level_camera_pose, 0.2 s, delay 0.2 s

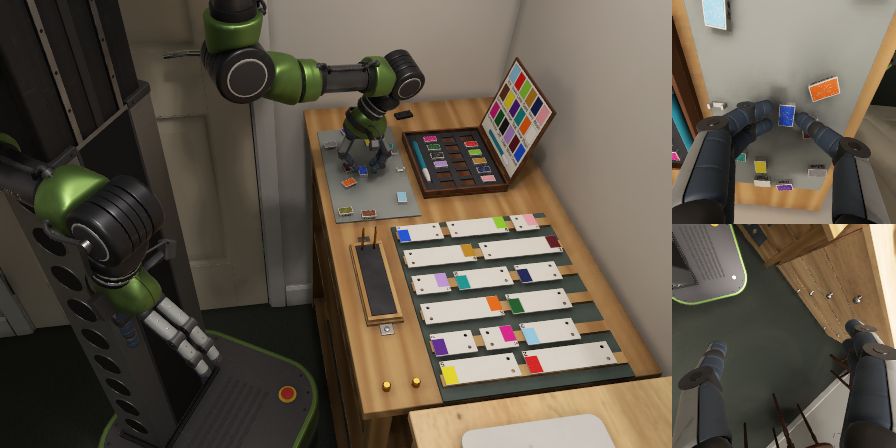R -208 684 434, 32 93 -17, 82 -36 -44, 126, tips 0 -75 146, 12 74 147, -12 74 147. L 84 854 1022, 5 100 2, -99 5 -13, 24, tips 0 21 145, 12 -20 146, -12 -20 147. Base. Camera 1708, 2 71 70, 100 -2 0
R448671358532593483582464456126t500500500i500500500m500500500 L521713505505600502401505487024t500500500i500500500m500500500 B500500500

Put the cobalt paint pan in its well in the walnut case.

R448671359531593483582464456126 L521716505502600501401502486024
